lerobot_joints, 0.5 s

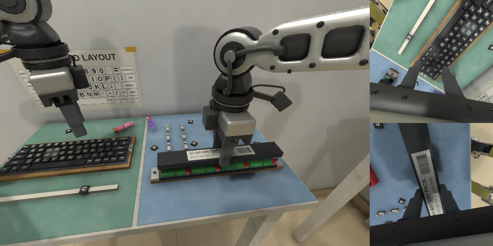R joints 120 3 -106 90 -60 78 -41, 380 57 61, 0 0 -100, -86 -51 0, 36. L joints 121 85 -88 126 113 -115 -169, 281 346 124, 0 1 -100, 57 82 1, 45. Torso joints 226. Base. Head 23 35. Camera 121 34 314, 75 32 -57, 39 -92 0
{"right_j1.pos": 119.6, "right_j2.pos": 3.2, "right_j3.pos": -105.6, "right_j4.pos": 90.2, "right_j5.pos": -59.7, "right_j6.pos": 77.8, "right_j7.pos": -40.9, "right_grip.pos": 33, "left_j1.pos": 121.5, "left_j2.pos": 85.1, "left_j3.pos": -87.5, "left_j4.pos": 125.6, "left_j5.pos": 113.0, "left_j6.pos": -115.3, "left_j7.pos": -169.2, "left_grip.pos": 41, "t1.pos": 226.2, "forward.pos": 0.0, "left.pos": 0.0, "turn_left.pos": 0.0, "pan.pos": 22.9, "tilt.pos": 35.0}

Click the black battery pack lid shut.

{"right_j1.pos": 118.6, "right_j2.pos": 3.1, "right_j3.pos": -106.4, "right_j4.pos": 91.0, "right_j5.pos": -60.7, "right_j6.pos": 76.5, "right_j7.pos": -40.4, "right_grip.pos": 24, "left_j1.pos": 122.4, "left_j2.pos": 85.0, "left_j3.pos": -88.6, "left_j4.pos": 125.6, "left_j5.pos": 112.9, "left_j6.pos": -115.3, "left_j7.pos": -169.1, "left_grip.pos": 41, "t1.pos": 226.1, "forward.pos": 0.0, "left.pos": 0.1, "turn_left.pos": 0.0, "pan.pos": 22.9, "tilt.pos": 35.0}
